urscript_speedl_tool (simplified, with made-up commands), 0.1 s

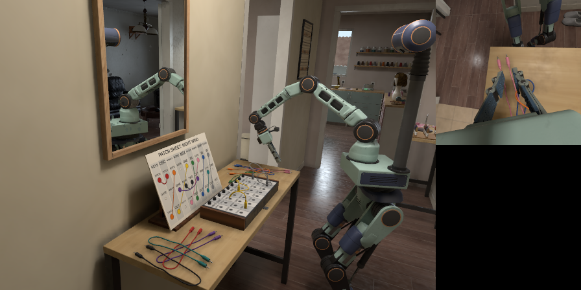R 373 565 1719, 52 85 -9, -17 0 -99, 24. Base. Camera 1450, 1 28 96, 100 -3 0

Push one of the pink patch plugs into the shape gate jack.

speedl(in_tool([0.001, -0.005, 0.005, 0.00, 0.00, 0.00]), a=5)
rq_move(211)
set_base([0.000, 0.000, 0.00])
